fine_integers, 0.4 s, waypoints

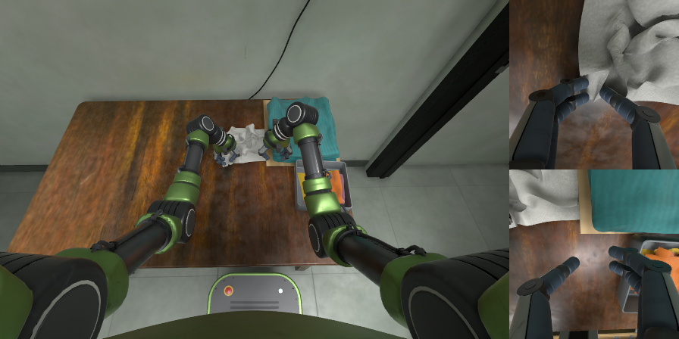R 585 -78 112, 5 -3 -100, 11 -99 4, 40, tips 0 -29 145, 12 28 147, -12 28 147. L 628 117 17, 0 2 -100, 16 -99 -2, 14, tips 0 16 145, 12 -16 147, -12 -14 146. Base. Head 0 60. Camera 101 0 859, 50 0 -87, 0 -100 0
58497,-7841,11202,30997,1759,787,3992,0,-2910,14526,1152,2779,14672,-1151,2805,14661,62751,11702,1712,-31159,-2476,40,1379,0,1625,14489,1152,-1569,14659,-1151,-1360,14629,0,0,0,-6,10493

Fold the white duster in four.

58499,-7856,11180,30996,1759,784,4002,0,-2917,14521,1151,2791,14666,-1152,2817,14655,62790,11111,1556,-31133,-2487,65,0,0,889,14528,1152,-798,14666,-1151,-600,14672,37,-48,2,20,10492
